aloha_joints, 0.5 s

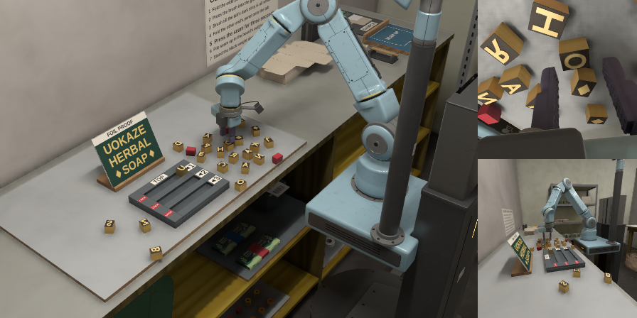R joints 4 33 35 114 -41 49 -38, 482 176 63, 0 0 -100, 96 -28 0, 38. Torso joints 440. Camera -496 1366 1064, 51 -64 -57, -78 -62 0
[0.064, 0.580, 0.614, 1.982, -0.709, 0.847, -0.667, 0.52, 0.440]

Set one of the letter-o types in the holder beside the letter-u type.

[0.051, 0.599, 0.595, 1.987, -0.718, 0.830, -0.644, 0.52, 0.439]
